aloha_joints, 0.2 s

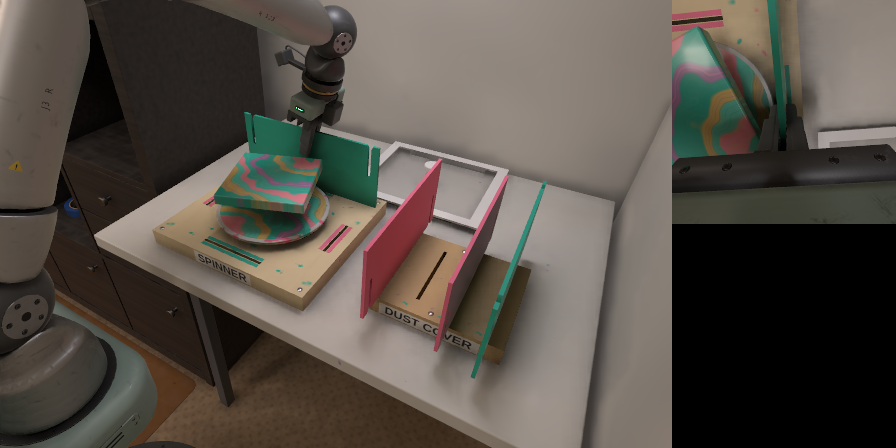R joints -7 30 -28 90 29 71 -120, 569 -67 116, 0 26 -97, 100 0 0, 5. Torso joints 352. Base. Camera -55 -499 507, 69 40 -61, 51 -86 0
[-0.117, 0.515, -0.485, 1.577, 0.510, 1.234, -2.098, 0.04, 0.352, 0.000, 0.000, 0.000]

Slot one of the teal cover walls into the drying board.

[-0.117, 0.513, -0.483, 1.581, 0.509, 1.230, -2.098, 0.28, 0.352, 0.000, 0.000, 0.000]
